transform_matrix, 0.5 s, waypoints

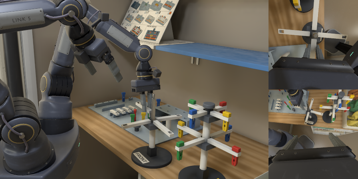R 308 -134 405, 38 41 -83, 73 -68 0, 110. L 450 128 202, 9 -18 -98, -89 -46 0, 17. Base. Camera 405 -973 597, -1 96 -28, 100 1 2
right matrix: 0.571 0.729 0.376 0.308 0.606 -0.684 0.406 -0.134 0.554 -0.004 -0.833 0.405; gripper: 0.110
left matrix: 0.449 -0.888 0.095 0.450 -0.870 -0.459 -0.180 0.128 0.204 -0.001 -0.979 0.202; gripper: 0.017
base: 0.000 0.000 0.000

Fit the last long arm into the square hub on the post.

right matrix: 0.571 0.729 0.377 0.308 0.606 -0.684 0.405 -0.135 0.553 -0.003 -0.833 0.405
left matrix: 0.449 -0.888 0.094 0.451 -0.870 -0.459 -0.179 0.129 0.203 -0.001 -0.979 0.197; gripper: 0.009
